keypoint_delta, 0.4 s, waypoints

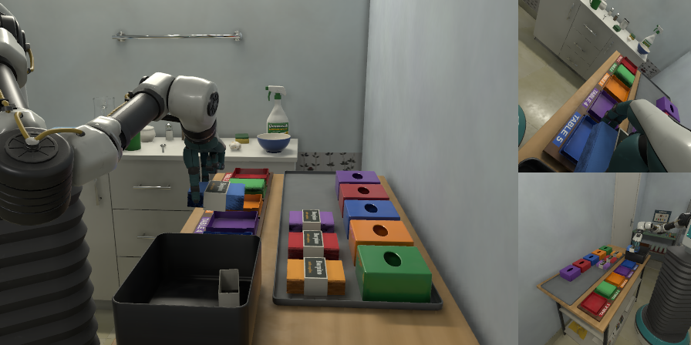R -126 304 948, 0 100 0, 0 0 100, 75, tips 15 -1 125, 24 89 125, 7 90 125, -10 43 56, -22 42 51. Base. Camera 486, 0 28 96, 100 1 0

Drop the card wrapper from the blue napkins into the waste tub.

R499499499500501515500501485t500513501i500494500m500495499r500499500l501500500 B446445480
